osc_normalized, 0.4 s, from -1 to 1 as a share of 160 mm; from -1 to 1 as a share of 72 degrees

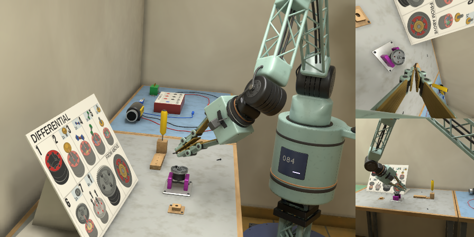R 803 -62 105, 2 -75 -66, -13 -66 74, 5. Base. Camera 1839 758 584, -74 -61 -28, -65 76 7

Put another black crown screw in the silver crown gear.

[0.044, 0.077, 0.023, -0.185, 0.281, 0.310, 1.00, 0.000, 0.000, 0.000]
